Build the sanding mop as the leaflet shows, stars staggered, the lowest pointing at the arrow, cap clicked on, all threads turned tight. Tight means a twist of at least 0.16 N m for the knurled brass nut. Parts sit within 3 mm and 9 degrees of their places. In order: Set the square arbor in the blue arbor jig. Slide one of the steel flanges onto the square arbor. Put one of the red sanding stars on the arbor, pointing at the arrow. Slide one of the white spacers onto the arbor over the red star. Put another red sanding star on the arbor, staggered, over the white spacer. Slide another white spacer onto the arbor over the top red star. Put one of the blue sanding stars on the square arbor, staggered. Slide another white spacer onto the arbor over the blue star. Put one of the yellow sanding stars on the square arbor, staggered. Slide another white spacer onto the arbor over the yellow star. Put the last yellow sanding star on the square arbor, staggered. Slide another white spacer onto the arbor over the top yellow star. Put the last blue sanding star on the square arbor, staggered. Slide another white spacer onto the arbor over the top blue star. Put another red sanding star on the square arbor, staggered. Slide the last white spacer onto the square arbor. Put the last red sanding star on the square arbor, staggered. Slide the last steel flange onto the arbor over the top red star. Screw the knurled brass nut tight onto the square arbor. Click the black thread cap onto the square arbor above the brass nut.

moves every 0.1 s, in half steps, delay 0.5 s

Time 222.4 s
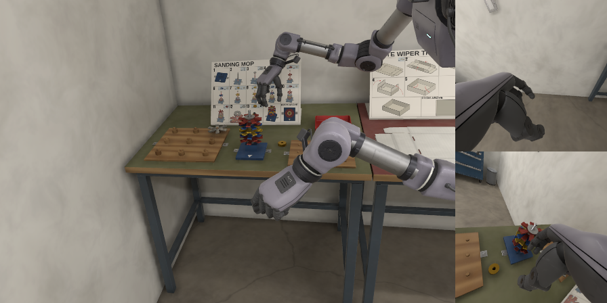C529 R528638595507599492417501445052t515514625i524581626m505581625r489540566l473537559e617598583 L509637421494593536595494532036t515489624i524418626m505457574r489460566l473462559e613618401

R496562480r500500501
R498532494
hold
hold
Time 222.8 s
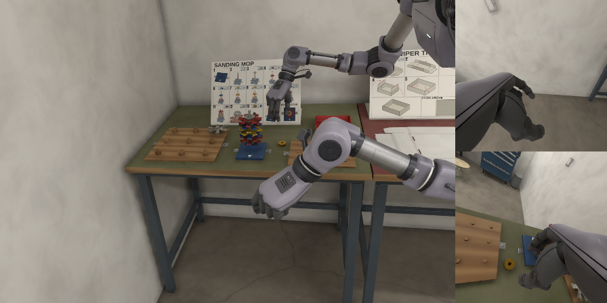C529 R535653586500600500432500427045t515517625i523578626m505576625r489540565l473537559e623604576 L510637421494593535595494532036t515489624i524418626m505457574r489460566l473462559e613618401

hold
R501514502
R501528502
R500540500
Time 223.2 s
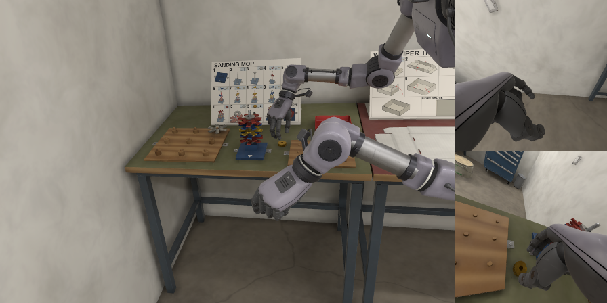C529 R534667581500600500433500426046t515516625i523577626m505577625r489540566l473537560e620609567 L509637421494593535595494532036t515489624i524418626m505457574r489460566l473462559e613618401

R500540500
R500532500
R501522502
R500512500
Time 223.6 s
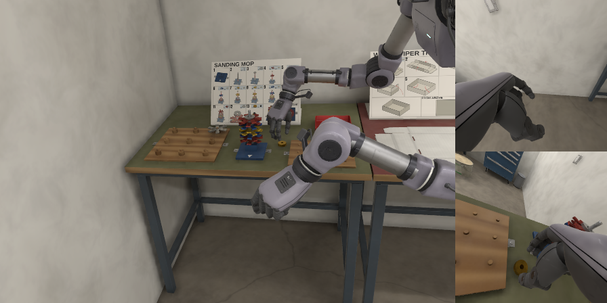C529 R534669581500600500433500426046t515516625i523577626m505577625r489540566l473537560e620609567 L509637421494593535595494532036t515489624i524418626m505457574r489460566l473462559e613618401

hold
hold
hold
Rt500505500i500496500m500497500
